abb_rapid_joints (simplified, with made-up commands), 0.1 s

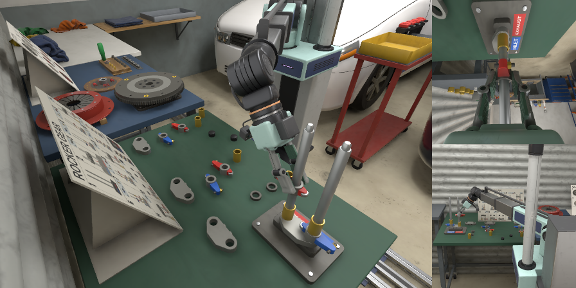R joints -34 91 165 165 32 -71 -60, 703 585 913, 0 61 -79, -100 1 0, 28. Torso joints 586. Camera 1031 759 1264, -49 -63 -60, -78 62 -2
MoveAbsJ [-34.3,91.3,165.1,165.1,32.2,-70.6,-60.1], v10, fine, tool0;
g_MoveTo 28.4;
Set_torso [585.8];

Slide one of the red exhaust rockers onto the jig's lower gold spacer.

MoveAbsJ [-34.3,88.3,165.1,165.1,32.7,-68.2,-61.7], v300, fine, tool0;
g_MoveTo 0.4;
